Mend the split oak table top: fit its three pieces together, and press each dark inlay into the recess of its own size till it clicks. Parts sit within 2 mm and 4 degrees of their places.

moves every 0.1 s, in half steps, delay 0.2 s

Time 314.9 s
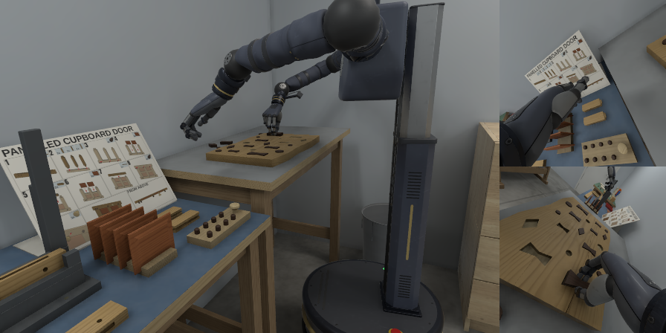C516 R527566616496600495449494414013t514533624i523562625m506562625r490543556l478542551e608491664 L471543466500600500595500470000t564404580i523419605m505416611r487422606l468431591e546482398

hold
Rt501508497i500496499m500496498
R501498502t500503499i500499499m500498499
Rt500499500i500501500m500501500
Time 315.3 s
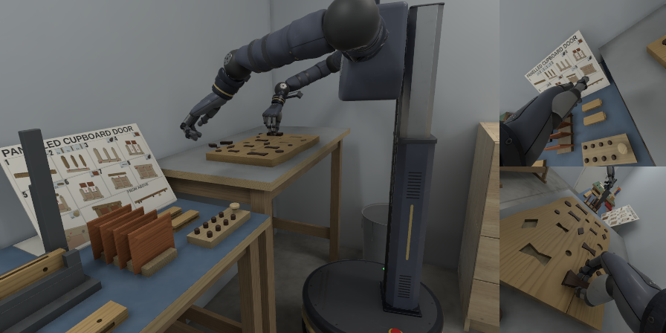C516 R527566616496600495448494415013t514533624i523561625m506562625r490543556l478542551e609490664 L471543466500600500595500470000t564404580i523419605m505416611r487422606l468431591e546482398

R500494500t500498500i500502500m500502500
R496480498498500501500t500497500i500503500m500503500
R495470496t500496500i500504500m500504500
R497480495498500501500t501495500i500504500m500504500r500498504l500499502
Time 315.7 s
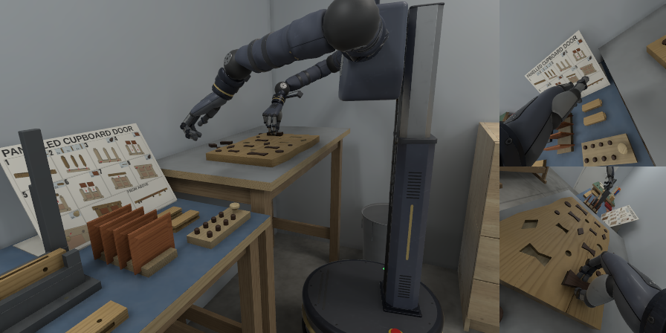C516 R527564616496600495448494415017t514531624i524563625m507564625r490543556l478542551e609490664 L471543466500600500595500470000t564404580i523419605m505416611r487422606l468431591e546482398

Rm500503500r500499504l501498505
R500500500i500502500r500498507l500499504
hold
R499500498r500500503l500500502e498494501
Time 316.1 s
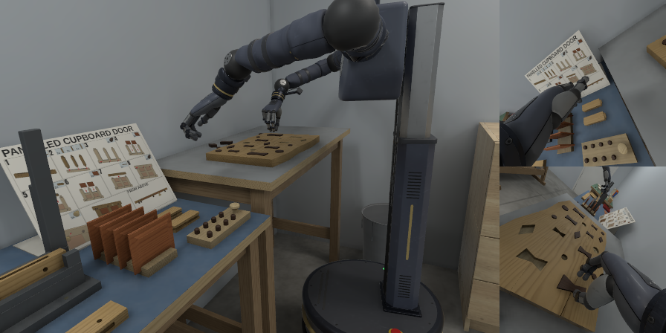C516 R527561615496600494448493415027t515526624i524567625m507568625r490541560l478540555e610489664 L471543466500600500595500470000t564404580i523419605m505416611r487422606l468431591e546482398

R488502486496500501500r500500502e486500500
R479506475494500502500r500500502e476504499
R485516481497500502500r500500502l500500502e482512498
R494524494e489510498
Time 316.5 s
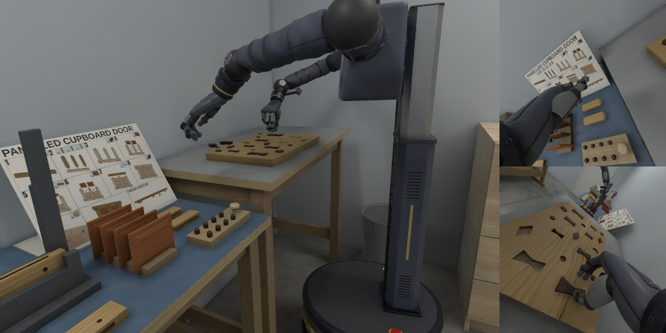C516 R525561613495600492448491415028t515526624i524568625m507568625r490540564l478540557e608489664 L471543466500600500595500470000t564404580i523419605m505416611r487422606l468431591e546482398

R501530502r500500501
R502528503
R503528501t499499501l501499501
R502528499
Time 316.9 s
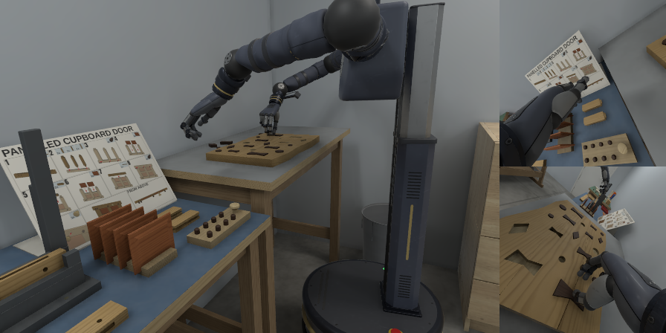C516 R524564612494599491448490415027t516527623i524568625m507568625r490540566l478540559e605491664 L471543466500600500595500470000t564404580i523419605m505416611r487422606l468431591e546482398

Rt499497502
Rt499496502
R502524499t498494502i500502500m500502500
R502506499t498493502
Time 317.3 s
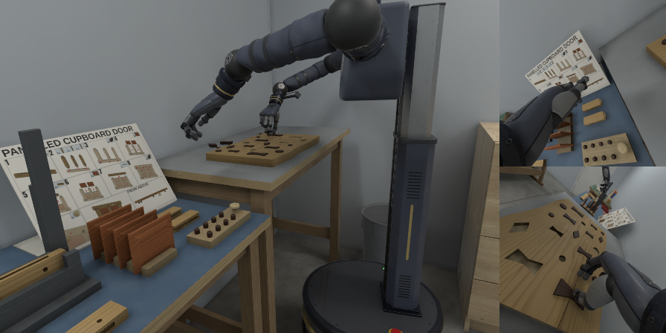C516 R524564612494600492447491415026t516527623i524568625m507568625r490540566l479539560e605491664 L471543466500600500595500470000t564404580i523419605m505416611r487422606l468431591e546482398

R501486504
R492478539498502501500t499492501
R486478574t500499500
R483486590500504500500t501502499
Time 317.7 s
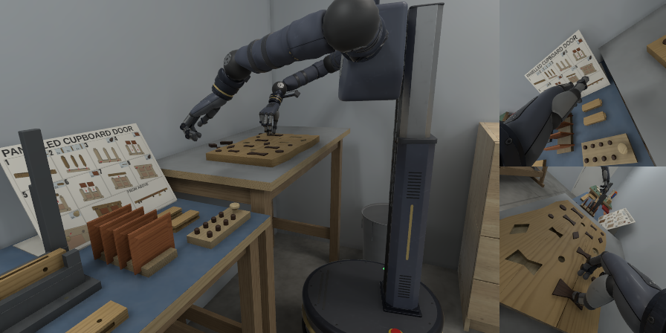C516 R523563613495600492448490415033t514522625i524570625m507570625r490540566l479539560e605491664 L470544466500600500595500470000t564404580i523419605m505416611r487422606l468431591e546483398

R479496592502504499500
R477500592502504499500
R478502591502504499500t500501500e483498499
R481506591502504499500
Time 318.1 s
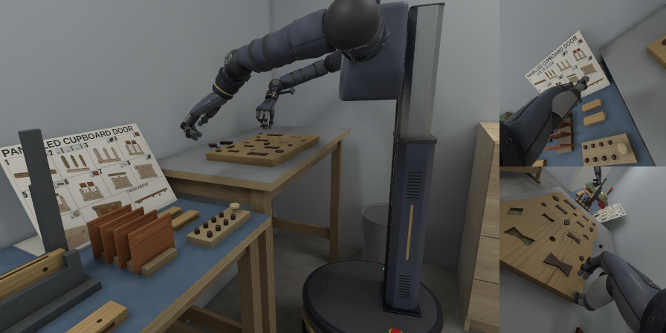C516 R519560633495600493445491417032t515523624i524570625m507570625r490540566l479539560e607490664 L471543466500600500595500470000t564404580i523419605m505416611r487422606l468431591e546482398

R480508587502504499500
R486518559
R494524530502502499500
R498516511
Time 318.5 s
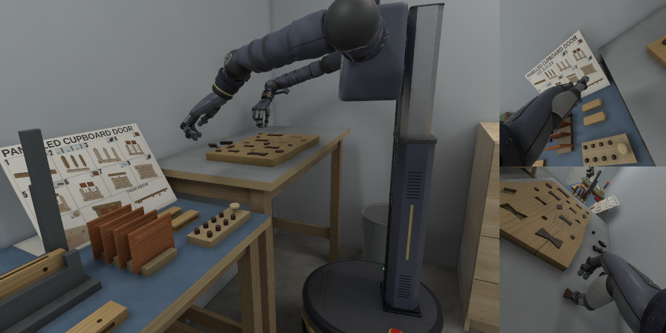C516 R515562652495600493443492418032t515523624i524570625m507570625r490540566l479539560e602491664 L471543466500600500595500470000t564404580i523419605m505416611r487422606l468431591e546483398

hold
hold
hold
R500518500t500504500i500497500m500496500
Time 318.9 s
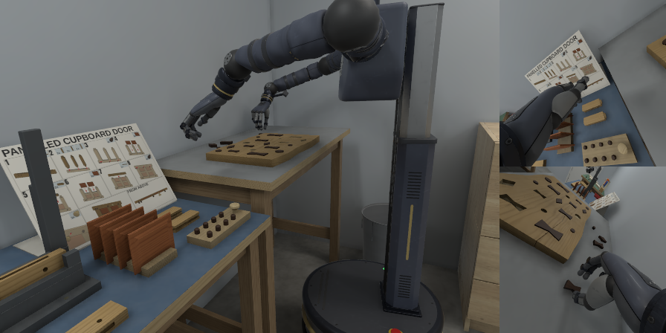C516 R514565655496600493442492419032t515524624i524570625m507570625r490540566l479539560e600493663 L471543466500600500595500470000t564404580i523419605m505416611r487422606l468431591e546483398

R499534498t500512500i500489500m500488500
R499536498m500488500
R502528499t500502500i500499500m499499500
R500514500t501506498i500498499m499498499r500500499l500500499
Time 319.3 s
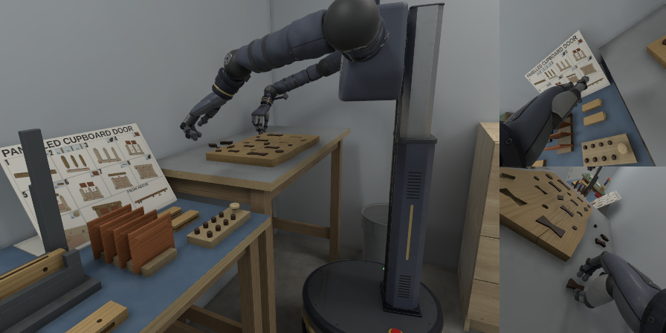C516 R514569654496600493442492419017t515531625i524564625m507563625r490540566l479539560e599494663 L471543466500600500595500470000t564404580i523419605m505416611r487422606l468431591e546483398

R500506500t500501500i500499500m500499500l501500500
Rt500505499i499496500m500495499l500500499
Rt501509497i499495499m500494498r500500497l500500498
Rt501512496i499495499m500494498l501500497
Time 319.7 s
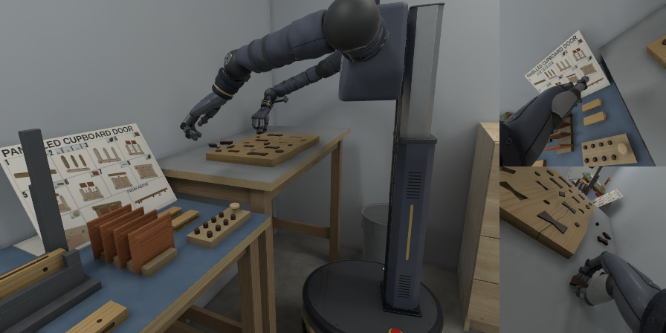C516 R514572654496600494442492419011t515534624i524561625m506560625r490540566l479539559e598496662 L471543466500600500595500470000t564404580i523419605m505416611r487422606l468431591e546483398

Ri500495498r500500497
Rm499494498r500500497l501501497
Ri499495498
R500496500r500500497l500500498
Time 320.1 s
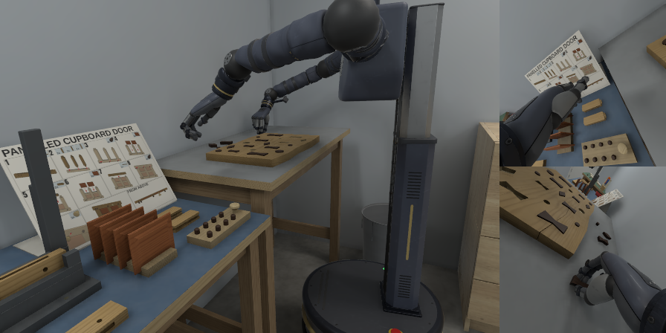C516 R514572654496600494442492419008t515536624i524560625m507558625r490540562l479539556e598496662 L471543466500600500595500470000t564404580i523419605m505416611r487422606l468431591e546483398

R500476500r500501497l500500498
R501456494
R510448467e527466509
R518450436500498500500r500501498l500501499e534468509
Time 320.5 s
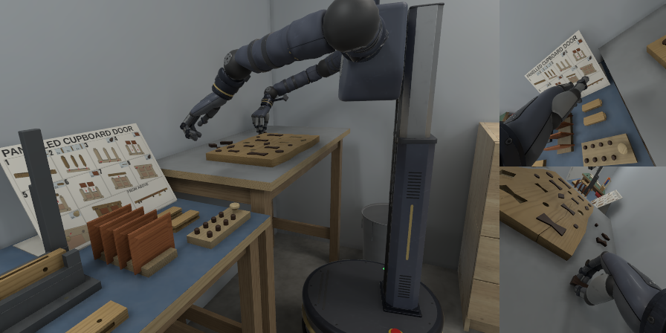C516 R514569654496600494442492419008t515536624i523560625m506558625r490541559l479540553e598495662 L470543466500600500595500470000t564404580i523419605m505416611r487422606l468431591e546483398

R521468412500496500500e532480505
R522488399500496500500
R525496395500496500500r499501499l500501499
R526500397500496500500
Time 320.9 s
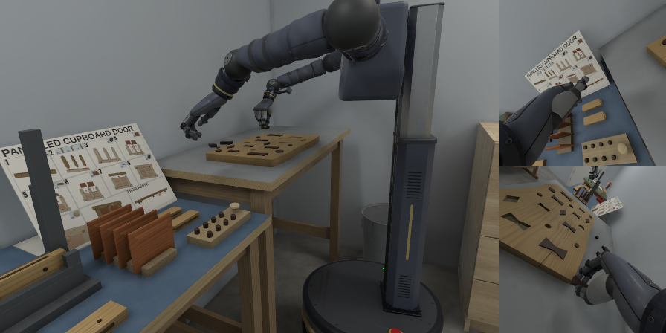C516 R518560639496600494444493418008t515536624i523560625m506558625r490542557l479541552e605490664 L471543466500600500595500470000t564404580i523419605m505416611r487422606l468431591e546482398

R525500395498496501500
R526500394497496499500
R526500394499494498500
R525500395500494500500e473498499
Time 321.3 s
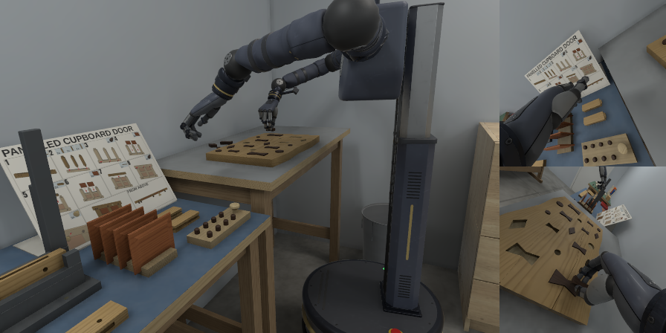C516 R523560616496600494446493416008t515536624i523560625m506558625r490542556l478542551e607489664 L471543466500600500595500470000t564404580i523419605m505416611r487422606l468431591e546482398

R525500395500496500500
R525500395498496501500
R525500395498496501500
R525502400499496498500
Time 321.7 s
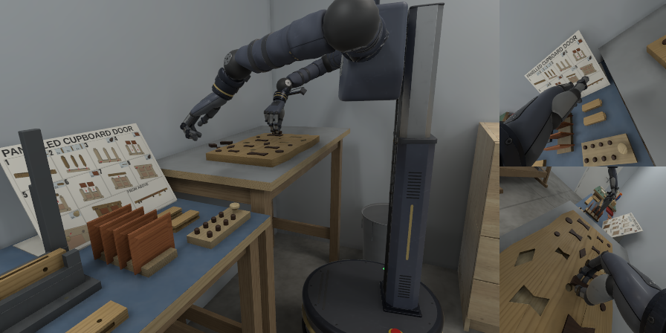C516 R529560593496600494450493414008t515536624i523560625m506558625r490542556l478542551e602489664 L470543466500600500595500470000t564404580i523419605m505416611r487422606l468431591e546483398

R518506426
R509510456500498500500
R504508481
hold
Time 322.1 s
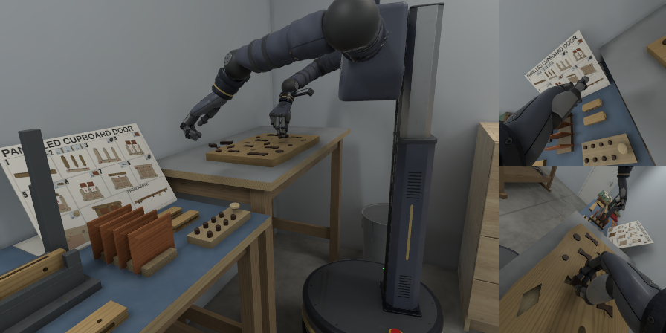C516 R533561574497600494452493413008t515536624i523560625m506558625r490542556l478542551e591494661 L470543466500600500595500470000t564404580i523419605m505416611r487422606l468431591e546483398

hold
hold
R500510500500498500500
R500520500500496500500
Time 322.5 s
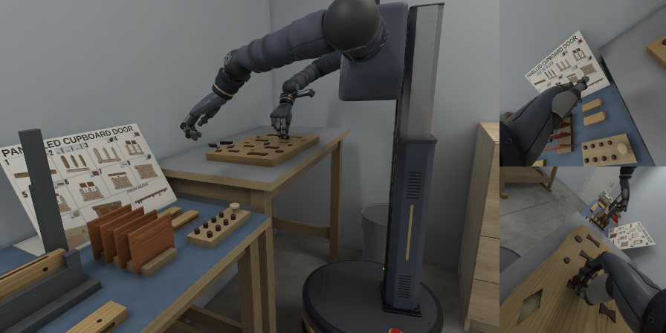C516 R534562572496600494452493412008t515536624i523560625m506558625r490542556l478542551e589495661 L471543466500600500595500470000t564404580i523419605m505416611r487422606l468431591e546483398

R500518500
R498512501
R500506500
R500504500
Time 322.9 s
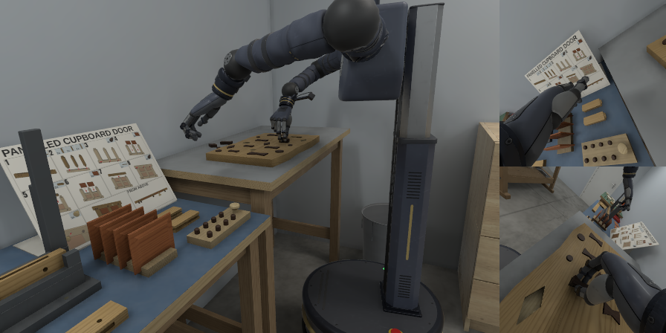C516 R534565572497600494454493412008t515536624i523560625m506558625r490542556l478542551e589496660 L470543466500600500595500470000t564404580i523419605m505416611r487422606l468431591e546483398

Rt500511496m500494497r500501499
hold
hold
R501498502
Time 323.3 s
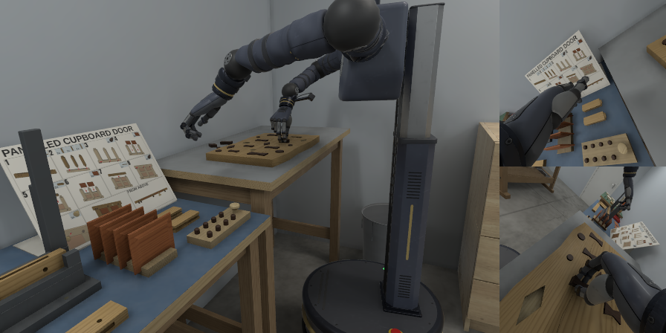C516 R534566572496600494454493412008t515536624i523560625m506558625r490543556l478542551e588497660 L471543466500600500595500470000t564404580i523419605m505416611r487422606l468431591e546483398

R501494502
R500488500
R500484500
hold
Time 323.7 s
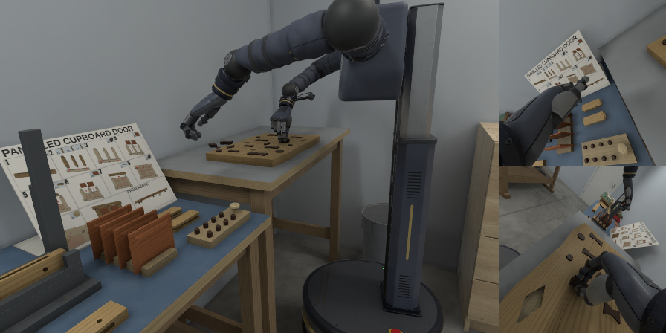C516 R534565573497600494454493412008t515536623i523560625m506558625r490543556l478542551e589496660 L470543466500600500595500470000t564404580i523419605m505416611r487422606l468431591e546483398

R500496500
hold
hold
R500506500
R502512499
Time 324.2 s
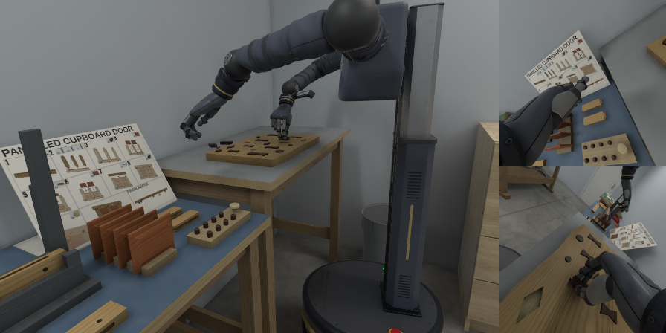C516 R534563573496600494454493412008t515536623i523560625m506558625r490543556l478542551e589495660 L470543466500600500595500470000t564404580i523419605m505416611r487422606l468431591e546483398

R502512499
R500510500
R500508500
R500504500e497498499
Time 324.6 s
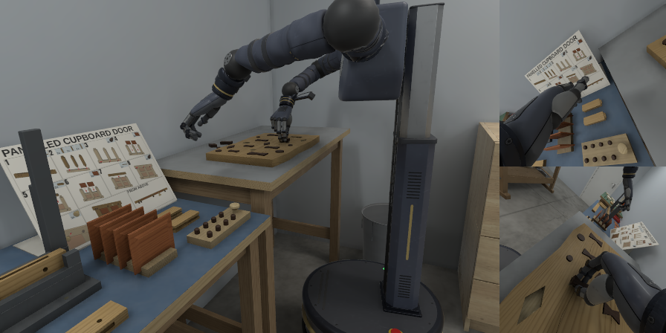C516 R534565572497600494454493412008t515536623i523560625m506558625r490543556l478542551e589496660 L471543466500600500595500470000t564404580i523419605m505416611r487422606l468431591e546483398

Rt499510497i500496499e497496499
hold
hold
R500504500
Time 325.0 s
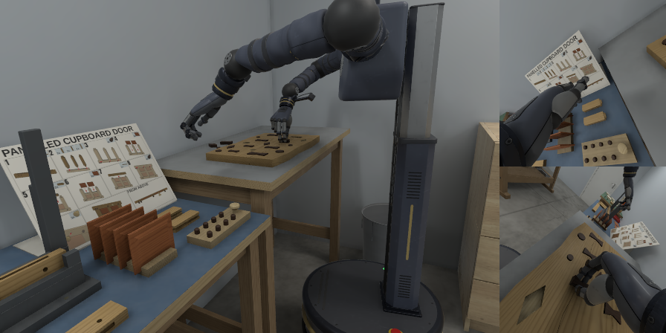C516 R534566572496600494454493412008t515536623i523560625m506558625r490543556l478542551e588496660 L471543466500600500595500470000t564404580i523419605m505416611r487422606l468431591e546482398

hold
R500500500500502500500
hold
R501500502500502500500
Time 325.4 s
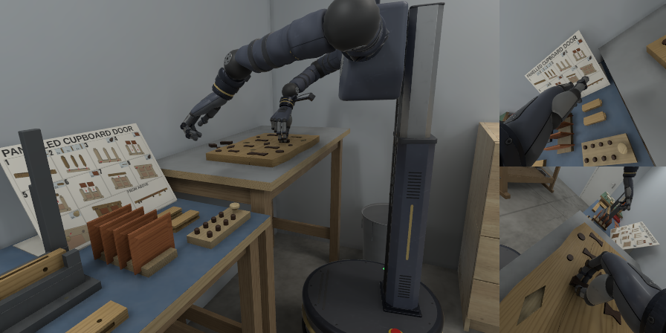C516 R534566572496600494454493412008t515536624i524560625m506558625r490543556l478542551e588496660 L471543466500600500595500470000t564404580i523419605m505416611r487422606l468431591e546482398

R501502502
hold
hold
hold
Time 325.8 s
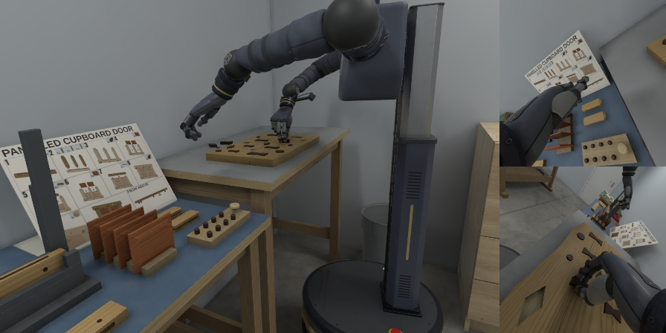C516 R534566572496600494452493412008t515536624i524560625m506558625r490543556l478542551e589496660 L471543466500600500595500470000t564404580i523419605m505416611r487422606l468431591e546482398

R498500501t500505499i500498500m500497499
Rt499500500i500499500m500499500
R500498500t500499500i500501500m500501500
R500494500t500497500i500503500m500503500
R499482498498500501500t500497500i500505500m500504500
R498472497t500495500i500505500m500506500r500499502l500499501
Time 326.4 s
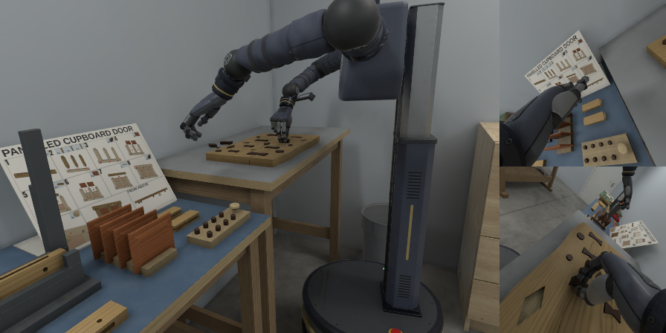C516 R534565572497600494452493412010t514534624i524560625m506559626r490543556l478542551e589496660 L471543466500600500595500470000t564404580i523419605m505416611r487422606l468431591e546482398

R498480497498500501500i500503500r500496503l501497503
R499492498t500497500r500498506l501498505
Rr500499504l500499503
R500500500t501499500r500500503l500500502
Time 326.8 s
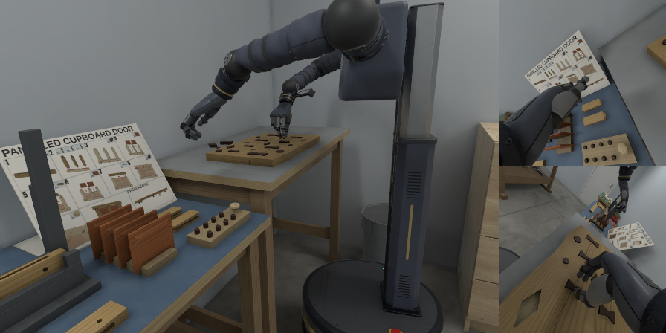C516 R534561572496600493452492412021t514529624i524565625m506565625r490541557l478540552e589495661 L471543466500600500595500470000t564404580i523419605m505416611r487422606l468431591e546482398

R499502498r500500502l500500502
R491502487498500501500r500500502
R482504476497500502500r500500502l501500502
R486516483r500500502l501500502
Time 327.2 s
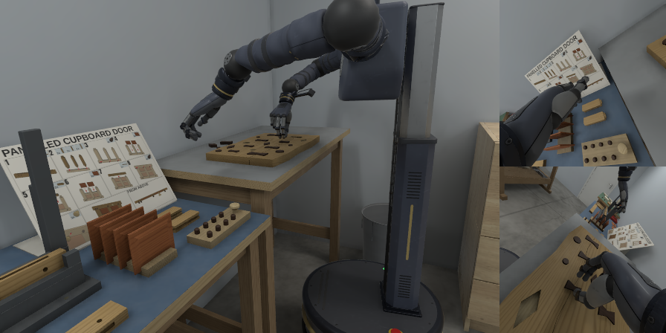C516 R533561572496600493453491412022t515528624i524566625m506566625r490540562l478539556e589495660 L471543466500600500595500470000t564404580i523419605m505416611r487422606l468431591e546482398

R494526494i500501500r500500502
R501528502r500500502l500500501
R502528503t499499501l500500501
R502528503
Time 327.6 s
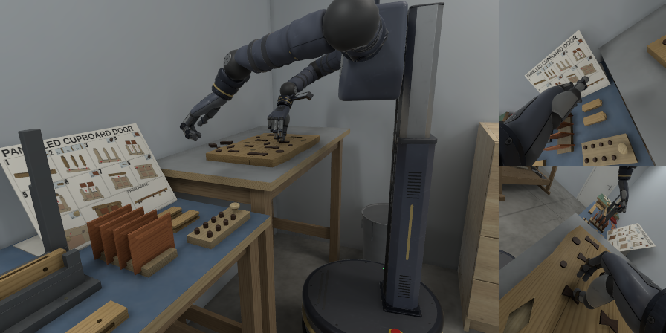C516 R530564568495599491453490413022t516528624i524566625m506566625r490540565l479539559e585498659 L470543466500600500595500470000t564404580i523419605m505416611r487422606l468431591e546482398

Rt500497502
R498528501
Rt500495502
R501524502t500490502i500505500m500505500
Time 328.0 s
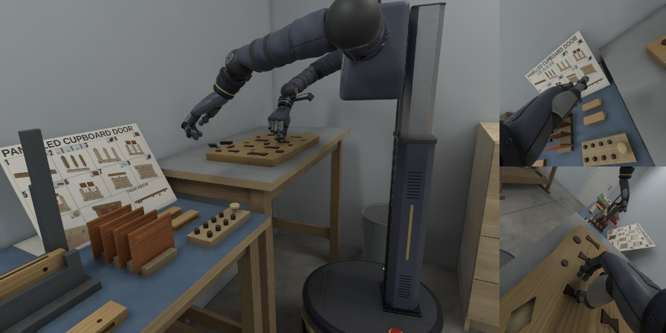C516 R531565569494599492453490412021t515530623i524567625m506566625r490540566l478539560e585498659 L471543466500600500595500470000t564404580i523419605m505416611r487422606l468431591e546482398

R499504503t500483502i500509500m500510500
R492484505t500480501i500508500e501484504
R458476520498502501500t500480501
R424478533498506501500t500496500
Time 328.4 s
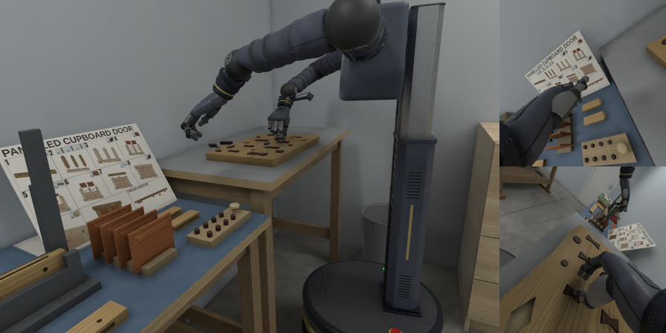C516 R531564569495600492453491412028t515527624i524571625m506571625r490540566l478539560e585498659 L471543466500600500595500470000t564404580i523419605m505416611r487422606l468431591e546482398

R408488539500506500500t500505500
R405496541502506499500t500507499
R405500541502506499500t500505499
R406500540502506499500e458500480
